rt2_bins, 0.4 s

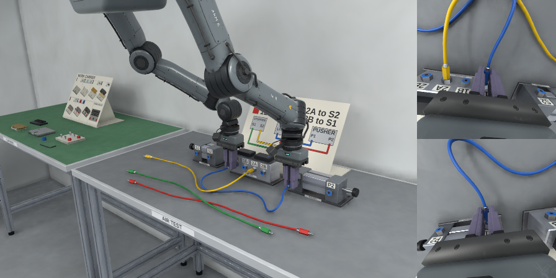R 419 -248 51, -2 0 -100, -19 98 0, 13. L 373 10 51, -2 0 -100, -17 99 0, 13. Base. Camera -451 -1077 591, 53 79 -30, 82 -57 -5

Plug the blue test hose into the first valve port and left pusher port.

0 130 129 128 128 128 128 255 130 129 128 128 128 128 255 128 128 128
